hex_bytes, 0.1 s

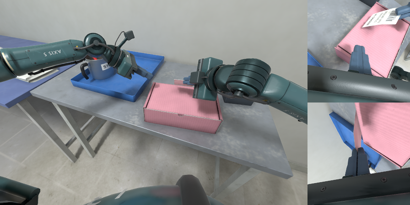R 117 258 392, -34 54 77, -13 78 -61, 0. L -19 274 453, 78 60 17, 21 0 -98, 0. Base. Camera 429, 0 68 74, 100 0 0

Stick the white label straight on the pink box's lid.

800800800800800800FFE800800800800800800FEE800800800
